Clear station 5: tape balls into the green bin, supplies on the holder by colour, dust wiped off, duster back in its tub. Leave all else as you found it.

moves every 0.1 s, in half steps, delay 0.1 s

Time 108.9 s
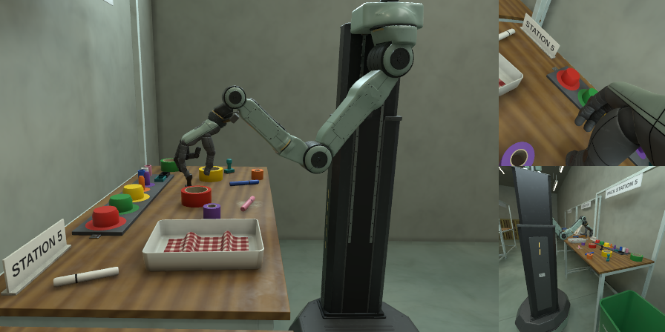C512 R456564523500600501402500481044t519524649i530587651m508588650r486548579e554557546

B501501495
B502501489
B504501481
B506501474
R500500502 B508501467
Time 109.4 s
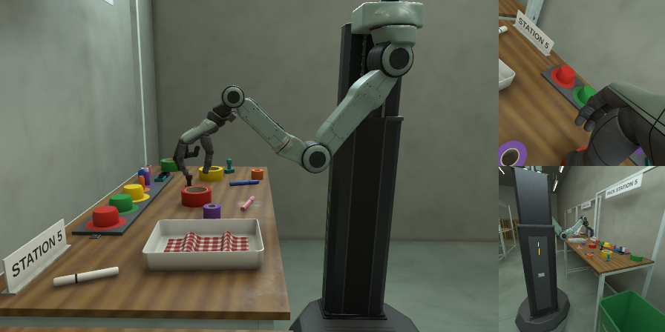C512 R454564529500600500401500486044t519524649i530587651m508588650r486548579e553557546

B509500461
B511500455
B512500451
R500500500 B513500446
B513500442
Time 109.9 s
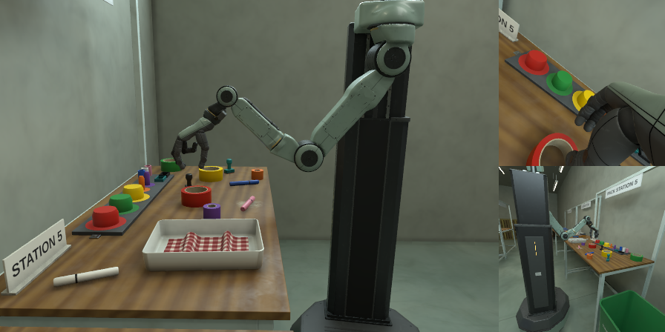C512 R448564549500600500400500501044t519524649i530587651m508588650r486548579e549557551

B514500437
B515500434
B516500431
R500500500 B516499429
B517499427
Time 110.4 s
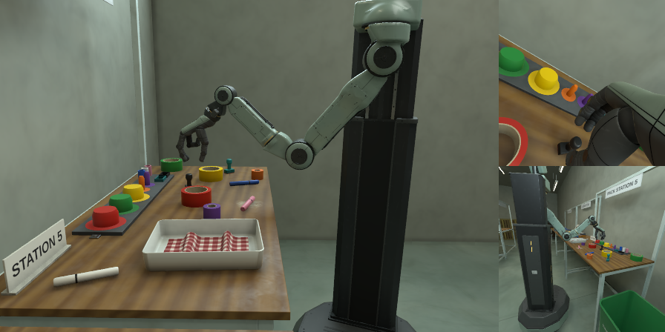C512 R446564581500600500403500525044t519524649i530587651m508588650r486548579e544557559

B517499428
B517499429
B516499430
B515499432
B515499434
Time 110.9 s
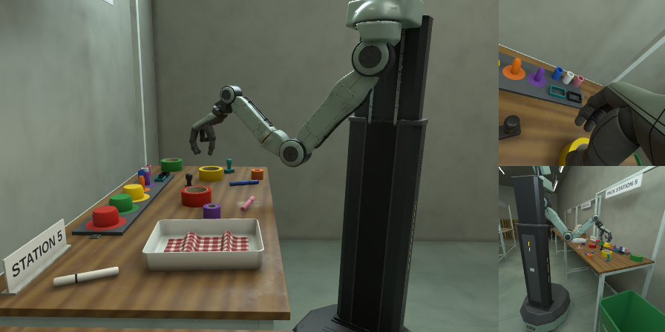C512 R452564616500600500413500549044t519524649i530587651m508588650r486548579e541557569

B515499438
R500500498 B514499442
B513499446
B511499451
B510500457
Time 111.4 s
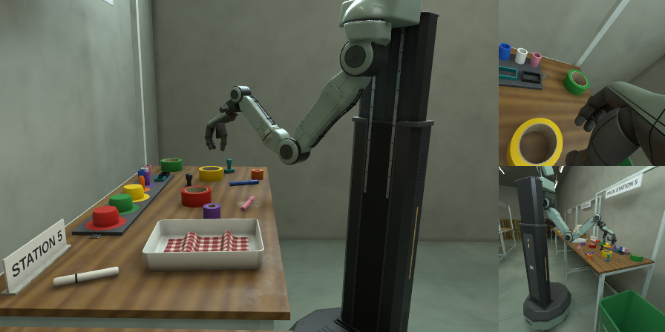C512 R464564643500600500426500567044t519524649i530587651m508588650r486548579e541557578

R500500500 B509500464
B507500470
B506500476
R500498498 B505500483
R498498498 B503500490
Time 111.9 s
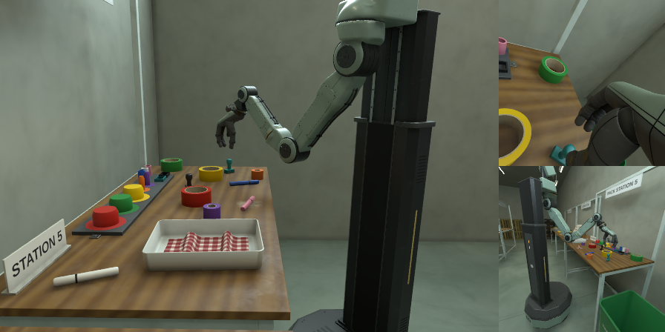C512 R473564657500600500434500575044t519524649i530587651m508588650r486548579e541557583

R498500498
hold
hold
hold
R504528511500502500500 B500500500
